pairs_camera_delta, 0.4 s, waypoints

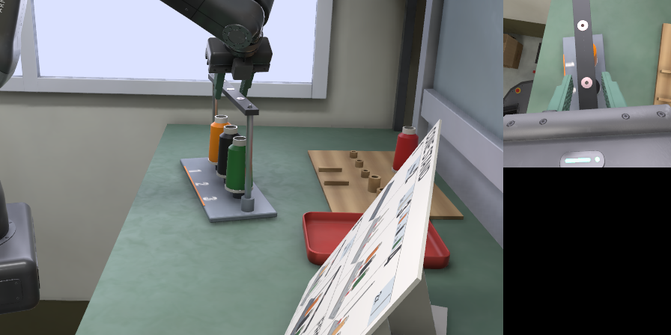R -40 -147 1188, -17 58 80, 96 -7 26, 40. Base. Camera 460, 3 -94 -33

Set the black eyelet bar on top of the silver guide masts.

position x=-9 y=-45 z=-34 | base forward=+0 left=+0 turn_left=+0.0
